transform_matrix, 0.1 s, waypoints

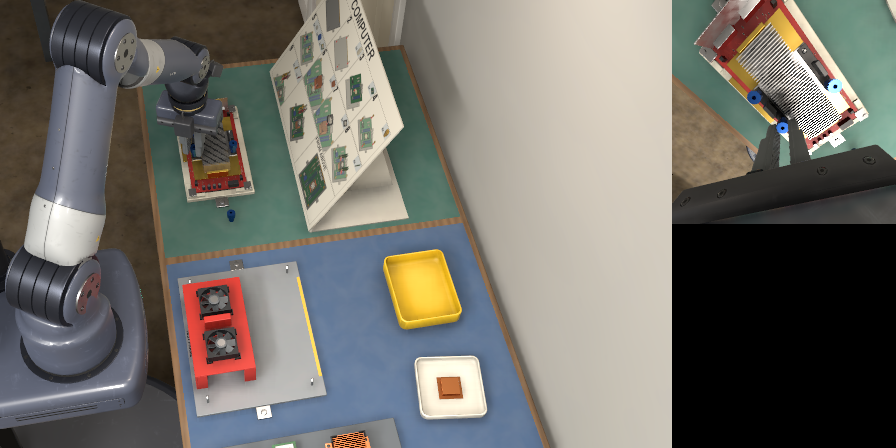R 304 368 879, 0 0 -100, 91 -41 0, 14. Base. Camera 236 -845 2269, 17 57 -80, 98 -21 6
matrix: 0.405 0.914 0.004 0.304 0.914 -0.405 -0.002 0.368 0.000 0.005 -1.000 0.879; gripper: 0.014
base: 0.000 0.000 0.000

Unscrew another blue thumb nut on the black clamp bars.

matrix: -0.519 0.855 -0.001 0.308 0.855 0.519 -0.003 0.369 -0.002 -0.002 -1.000 0.878; gripper: 0.010
base: 0.000 0.000 -0.001
